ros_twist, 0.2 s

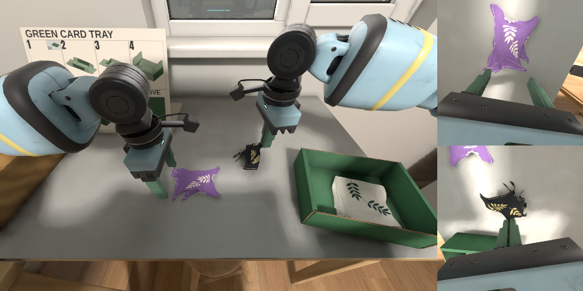R 544 -121 853, 0 0 -100, 99 15 0, 2. L 459 120 820, -4 -9 -99, -100 1 4, 78. Base. Head 0 46. Camera 242 0 1148, 70 0 -72, 0 -100 0

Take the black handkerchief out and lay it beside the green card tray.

right_twist: {linear: {x: -0.005, y: -0.049, z: -0.055}, angular: {x: 0.00, y: 0.00, z: 0.00}}
right_gripper: {position: 0.000}
left_twist: {linear: {x: 0.000, y: 0.000, z: 0.000}, angular: {x: 0.00, y: 0.00, z: 0.00}}
left_gripper: {position: 0.078}
cmd_vel: {linear: {x: 0.000, y: 0.000}, angular: {z: 0.00}}
head: {pan: 0.00, tilt: 0.00}
